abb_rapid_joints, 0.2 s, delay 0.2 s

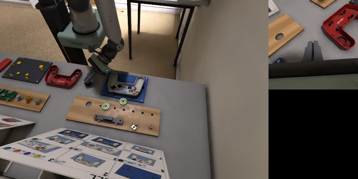R joints 46 37 6 137 -87 59 -7, 175 -354 34, -54 -62 -57, -76 65 0, 2. Torso joints 444. Base. Camera 489 -742 615, -11 54 -83, 98 20 0
MoveAbsJ [46.2,36.9,6.3,137.2,-86.7,59.0,-7.1], vmax, fine, tool0;
g_MoveTo 2.4;
Set_torso [443.6];
Set_base [0.0,0.0,0.0];

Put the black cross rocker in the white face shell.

MoveAbsJ [46.4,31.6,6.7,138.1,-83.5,59.1,-12.3], vmax, fine, tool0;
g_MoveTo 0.1;
Set_base [0.1,0.0,0.0];
